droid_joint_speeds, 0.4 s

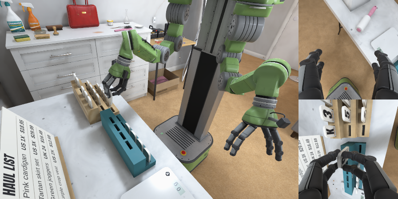R joints -18 4 64 55 37 -128 -114, 614 -67 178, 38 -4 -92, -92 10 -39, 3, tips 18 -26 148, 18 -7 134, -18 -8 134, -18 -27 148. L joints 41 -26 75 83 134 129 -128, 421 490 187, 36 31 -88, 74 -67 7, 126, tips 18 74 147, 18 -74 147, -18 -74 147, -18 74 147. Torso joints 622. Base. Camera 895 496 611, -54 -59 -60, -77 64 6

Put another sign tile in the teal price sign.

[-0.26, 0.03, -0.03, -0.05, -0.13, 0.05, 0.20, 1.00, 0.000, 0.000, 0.000, 0.000, 0.000, 0.000, 0.000, 0.000, 0.000, 0.000, 0.000, 0.000, 0.00, 0.00, 0.00, 0.00, 0.00, 0.00, 0.00, 0.00, 0.000, 0.000, 0.000, 0.000, 0.000, 0.000, 0.000, 0.000, 0.000, 0.000, 0.000, 0.000, 0.000, 0.000, 0.000, 0.000]
